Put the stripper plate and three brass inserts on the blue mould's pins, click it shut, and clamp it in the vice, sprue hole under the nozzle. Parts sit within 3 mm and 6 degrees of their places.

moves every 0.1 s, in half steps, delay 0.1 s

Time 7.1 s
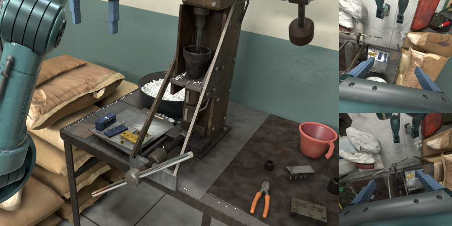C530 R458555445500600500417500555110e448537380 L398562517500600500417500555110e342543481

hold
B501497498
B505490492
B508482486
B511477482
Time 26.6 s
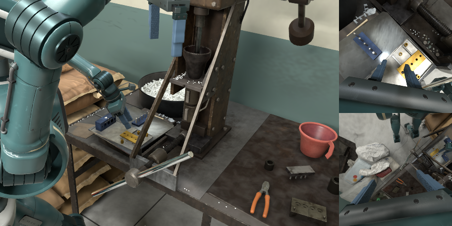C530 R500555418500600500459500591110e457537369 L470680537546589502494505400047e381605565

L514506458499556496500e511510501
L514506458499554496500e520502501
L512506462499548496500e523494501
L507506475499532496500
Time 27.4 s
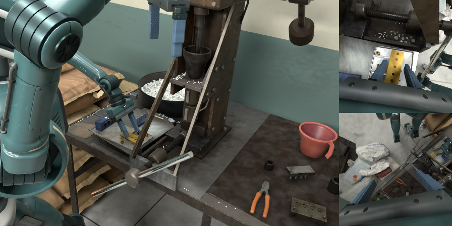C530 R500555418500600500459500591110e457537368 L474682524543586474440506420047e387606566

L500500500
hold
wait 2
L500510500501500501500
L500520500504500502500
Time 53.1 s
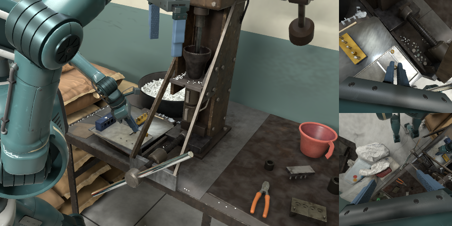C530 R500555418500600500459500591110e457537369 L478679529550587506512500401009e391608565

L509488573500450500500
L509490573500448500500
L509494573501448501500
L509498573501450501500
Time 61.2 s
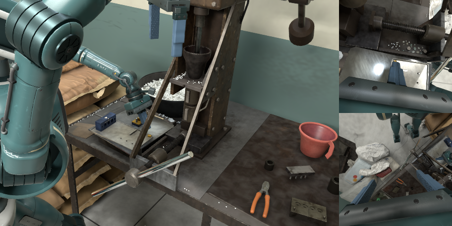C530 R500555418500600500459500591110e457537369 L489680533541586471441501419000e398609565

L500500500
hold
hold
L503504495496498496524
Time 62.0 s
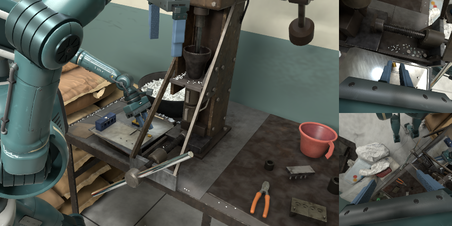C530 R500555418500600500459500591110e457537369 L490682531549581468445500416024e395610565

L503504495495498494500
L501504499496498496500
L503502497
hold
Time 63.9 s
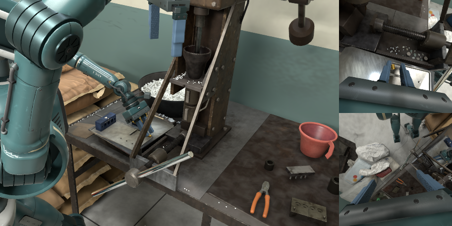C530 R500555418500600500459500591110e457537369 L491686529555577466447500415024e394613565

L500504500
L500504500
L500504500
hold
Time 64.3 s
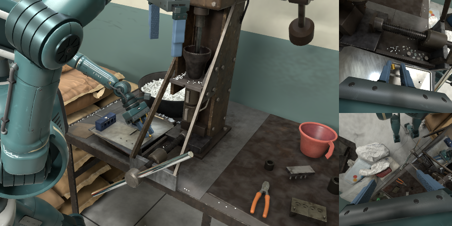C530 R500555418500600500459500591110e457537369 L491687529555577466447500415024e395614565

hold
hold
hold
L500502500
L500504500
L500504500
L500500500
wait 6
L499500499
L499500496
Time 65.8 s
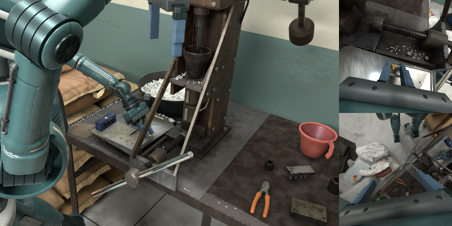C530 R500555418500600500459500591110e457537369 L491687529555577466447500415024e395614565

L497500494
L495500491
L493500493
L495500494
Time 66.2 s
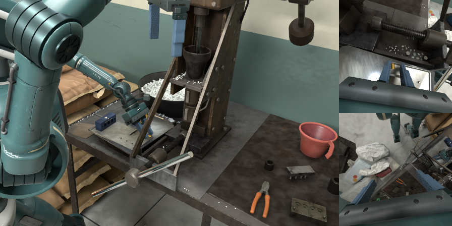C530 R500555418500600500459500591110e457537369 L490687528555577466447500415024e394614565

L495500491
L495500491
L495502494
L495502494
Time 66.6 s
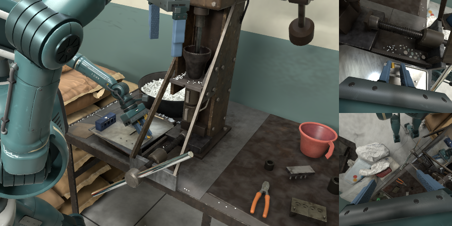C530 R500555418500600500459500591110e457537369 L489687526555577466447500415024e394614565

L496504493
L497502494
hold
hold
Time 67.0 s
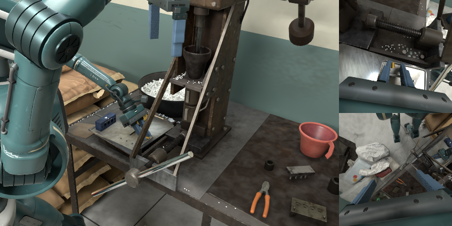C530 R500555418500600500459500591110e457537369 L488687525555577466447500415024e394614565

L500500500
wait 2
L500500503
L503500506
L504502507500498500500
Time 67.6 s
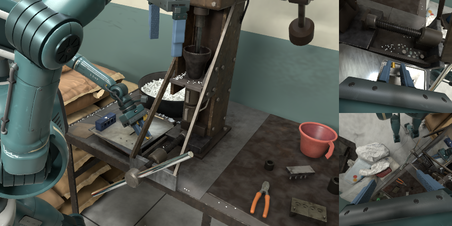C530 R500555418500600500459500591110e457537369 L488687525555577466447500415024e393614565

L503502506
L501502504
L501502501
L500504500
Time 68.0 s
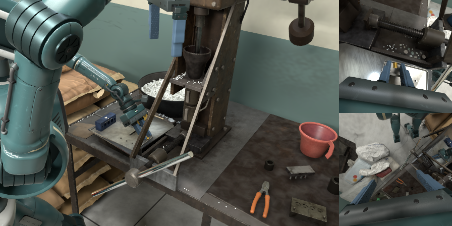C530 R500555418500600500459500591110e457537369 L489688526555577467448500415024e394614565

L500506500
hold
L500500500
hold
hold
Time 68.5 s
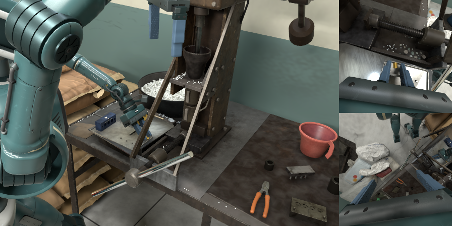C530 R500555418500600500459500591110e457537369 L489688526555576467448500415024e394614565

hold
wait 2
L500500500500498500476
hold
hold
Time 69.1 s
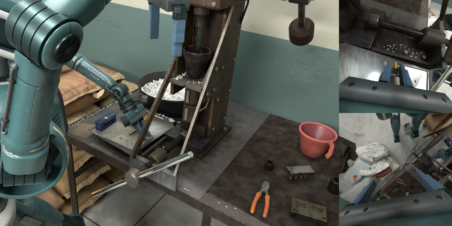C530 R500555418500600500459500591110e457537369 L489688526555577467449500414015e394614565

hold
hold
hold
L500496500
L500484500
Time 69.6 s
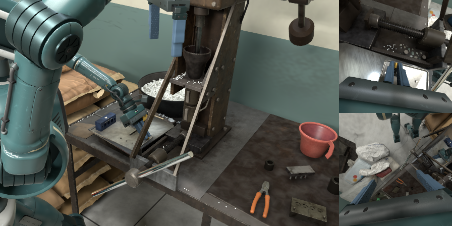C530 R500555418500600500459500591110e457537369 L489688526555577467449500414009e394614565

L497476503503498503500
L490476507504490507500
L481484515506478513500
L471492521509466522500
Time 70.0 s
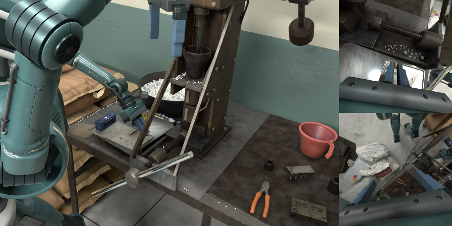C530 R500555418500600500459500591110e457537369 L487683527554579472454500411009e392612565

L466498525510458526500
L465500526510454529500
L463500525505452530500
L466500522503452530500
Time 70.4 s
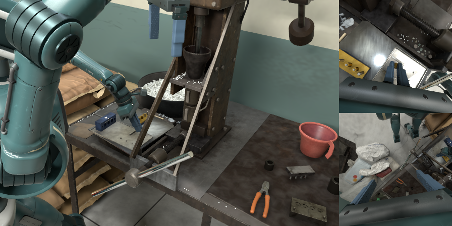C530 R500555418500600500459500591110e457537369 L479683533542590493485500401009e391609565

L466500519501454531500e526486496
L467500517498454531500e524484497
L468500515496454531500e521488497
L470500511491454529500
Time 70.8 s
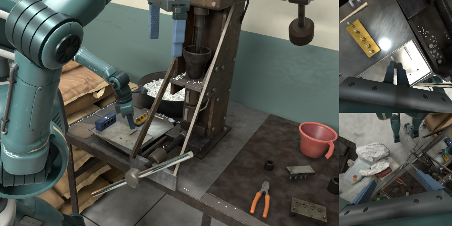C530 R500555418500600500459500591110e457537369 L472682537520598504521500402009e395606565

L473500508489456529500
L474500507487456528500
L476500503486454526500
L480500502483454526500
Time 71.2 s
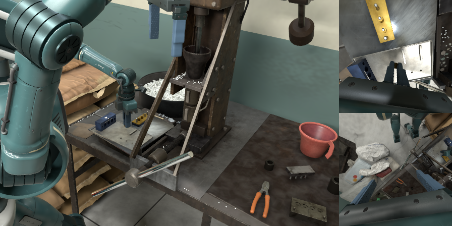C530 R500555418500600500459500591110e457537369 L465682539498600498553500415009e399605564

L482500500480456523500
L483500499479456522500
L487502498478454520500
L492502497475454517500
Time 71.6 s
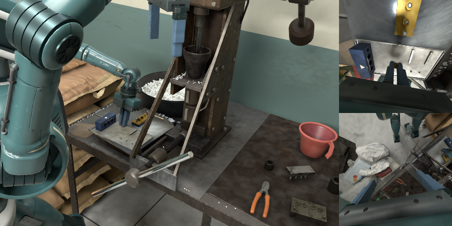C530 R500555418500600500459500591110e457537369 L462682539484597480579500439009e400607564

L492502494474454513500e486508505
L496502493472454511500e484508503
L499506493471456510500
L502510493473458508500
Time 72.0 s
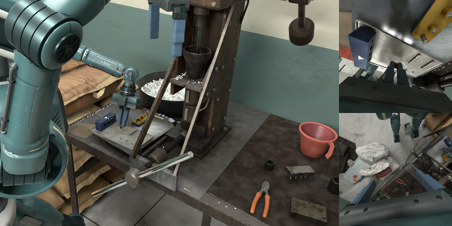C530 R500555418500600500459500591110e457537369 L460683537486588454596500471009e398609565

L502510493477464504500
L503508495487478501500
L501506499494490500500
L501504499497496500500
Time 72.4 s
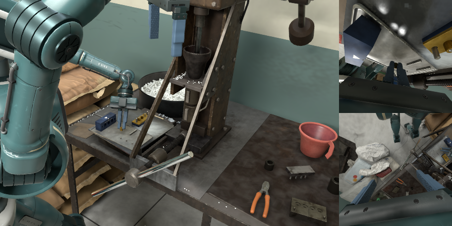C530 R500555418500600500459500591110e457537369 L461685536496580441600500493009e394613565

L501504499497498500500
L500502500
hold
hold
hold
